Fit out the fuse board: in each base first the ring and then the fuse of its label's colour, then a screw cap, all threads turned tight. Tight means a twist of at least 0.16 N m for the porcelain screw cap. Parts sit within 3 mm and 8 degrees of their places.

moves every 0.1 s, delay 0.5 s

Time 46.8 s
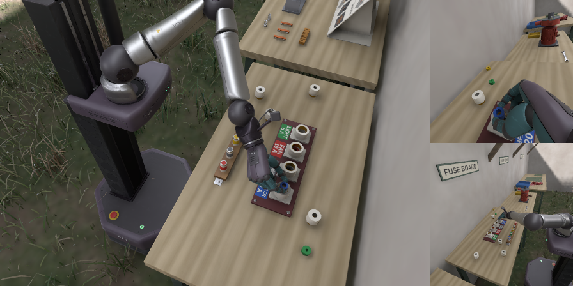C552 R551695361570568478471499404010t516529624i515565625m506543569r490541561l478540555e503624476

R499498500
hold
Rt501503499
hold
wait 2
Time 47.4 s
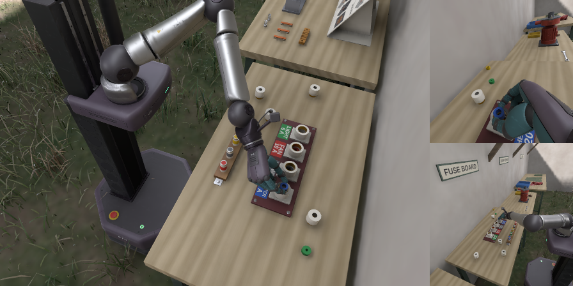C552 R551695361570567478471499404010t516529624i515565625m506543569r490541561l478540555e503625477

R498500500
hold
hold
R499500499
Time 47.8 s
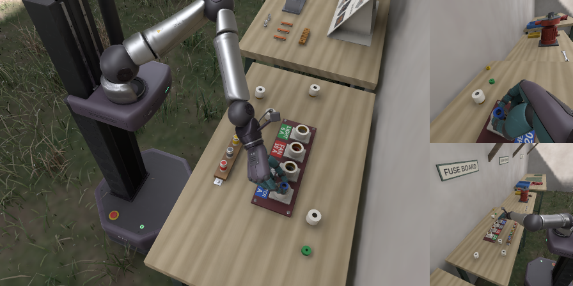C552 R551695361570567478471499404010t516529624i515565625m506543569r490541561l478540555e503625477

R499500499
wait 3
Rt500502500i500498500
Rt500501500i500499500
Rt500498500i500502500
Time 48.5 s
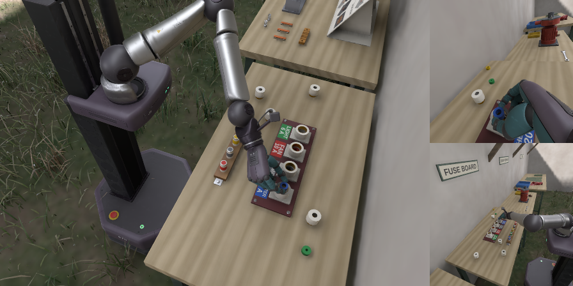C552 R551695361570567478471499404010t516529624i515565625m506543569r490541561l478540555e503625477

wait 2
Ri500501500m500500501r500500501l500500501
Rt500499500m500500502r500500502l500500502
Rt499499500i500501500m500499503l501499503
Rt499498500m500499503r500500502
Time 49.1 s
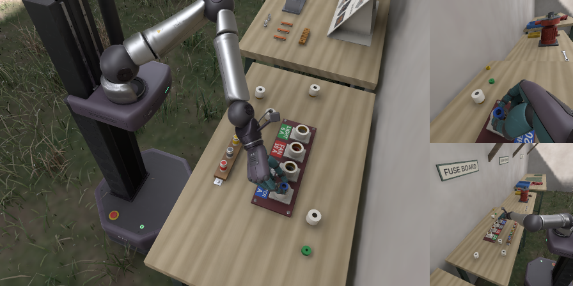C552 R551695361570567478471499404011t516528624i515566625m506543569r490541561l478540555e503625477

Rm500500502r500500502l500500502
Rm500501502r500500502l500500501
Rl500500501
Rm500501502r500499501
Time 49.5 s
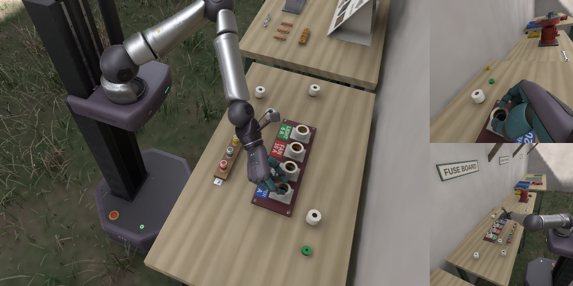C552 R551695361570567478471499404013t516527624i515568625m506543570r490541562l478540556e503625477

R499495498t500493501i500507500r500499501
R499486495
R502481483
R506481465500501499500t500498500
R509488448e511482446
R511495437501502500500e513487435
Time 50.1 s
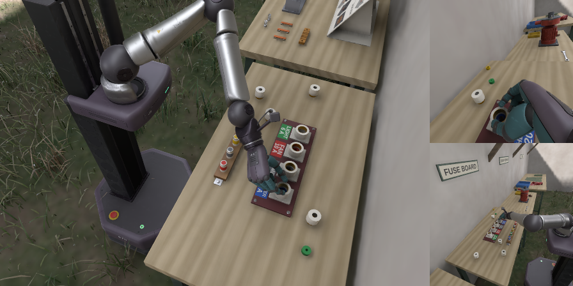C552 R551695361570567478471499404016t515525624i515569625m507543574r490540565l478539559e503625477

R511501434e513494431
R512506434501502500500e511502432
R511513438e510510436
R510519443e509517442
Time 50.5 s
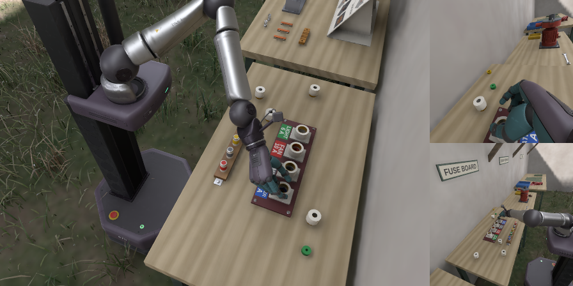C552 R552691355571567478470499404026t515519625i515575625m506544574r490540566l478539559e503620472

R507523454500501499500e509524453
R505525467
R502522481
R501517491
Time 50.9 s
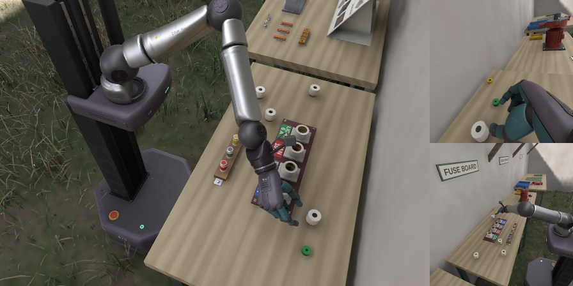C552 R557691335570568477469500405026t515519625i515575625m506544574r490540566l479539559e508617452

R499510496
hold
hold
R499500500
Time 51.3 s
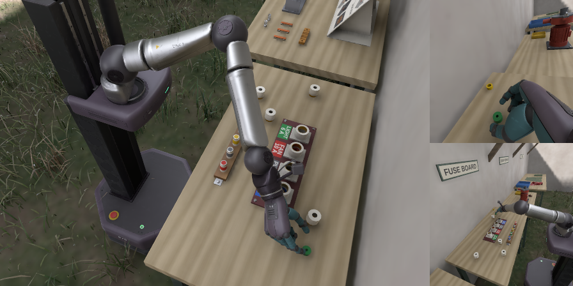C552 R560698321570567477468501405026t515519625i515575625m506544574r490540566l479539559e511623436

hold
hold
hold
hold
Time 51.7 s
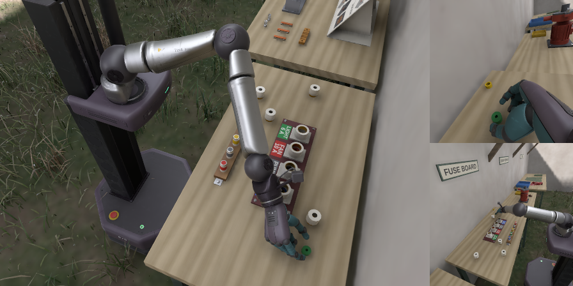C552 R561702319570567477468501405026t515519625i515575625m506544574r490540566l479539559e513629435

R499500501
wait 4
R503507499500501501500t500503500i500498500
R507513497t500506499i500495499m500500498r500500498l500500498
R507515497t500503500i500498500m499500500r500501500l501500500
R504511498t500504499i500496499m500500498r500500499l501500499
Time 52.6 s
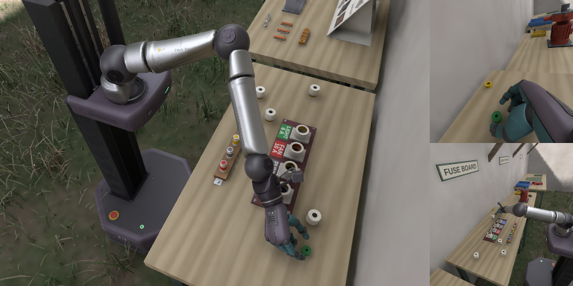C552 R561702320570567477468501405026t515519625i515575625m506544574r490540566l479539559e513629435

R500506499t500501500i500499500m500500501r500500501l500500501
Rt500503500i500497500m500500499r500500499l500500499
Rt500501500i500500501m500500501r500500501l500500501
R499500500t500498500m500500501
hold
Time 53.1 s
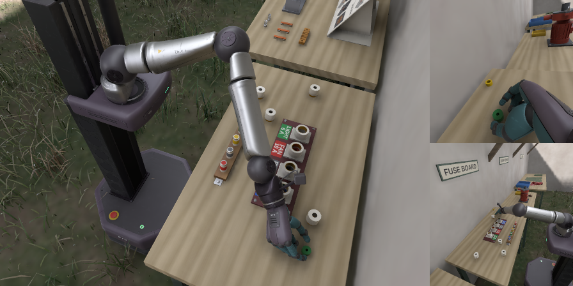C552 R562705319569568476467500406020t515523624i515572625m506544573r490540565l479539558e513630433

hold
Rt500510501i500494500
hold
Rt500505500i500494500
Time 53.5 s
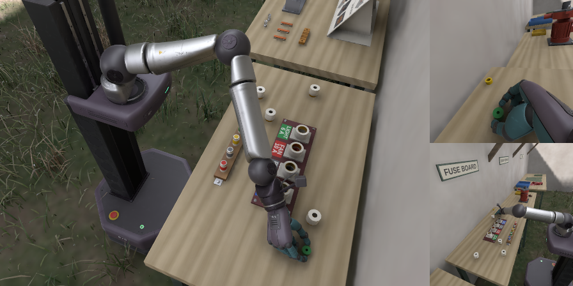C552 R563707319569568476467500406017t515525624i515571625m506543573r490540565l479539559e513632433

Rt499503499i500494499
Rt499505498m500500499r500500499l500500499
Rt500507498m500500497r500500497l500500498
R499496501l500500497
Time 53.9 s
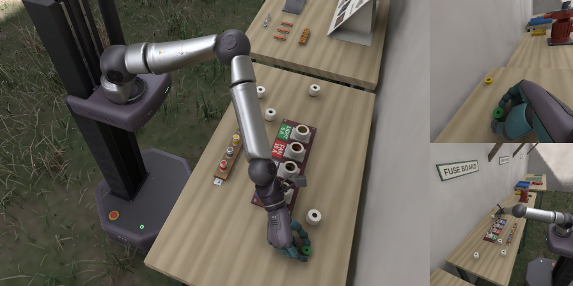C552 R563707319569568476467500406014t516527625i515568626m506543574r490540566l479539560e513632433

R499488502m500500497r500500497
R500479509499499500500t500505499m500500497r500501498l501501498
R502470521499497500500
R504468536500495500500
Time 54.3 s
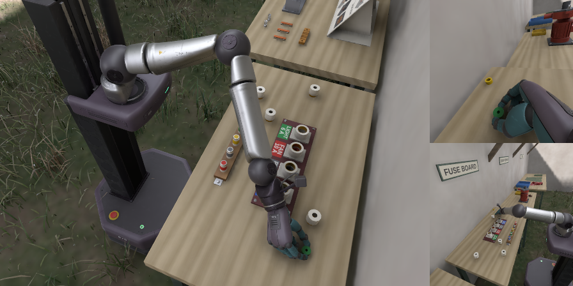C552 R563707319569568476467500406009t515530625i515565626m506543573r490540565l479539559e513632433

R507469551500493500500
R507474560500492500500
R508479566500491500500
R508483569500490500500e487487556
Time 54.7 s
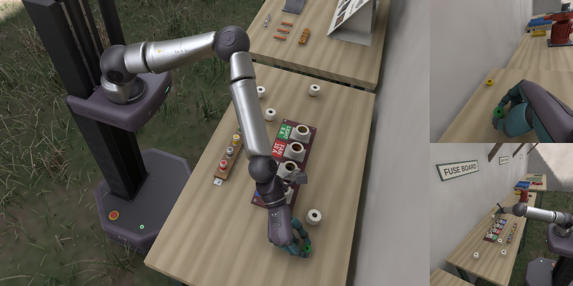C552 R563703320569568476467500405009t515531624i515565626m506544569r490541562l479540556e513629433

R509487570500490500500
R509489570500490500500
R509491570500490500500
R509493570501490500500
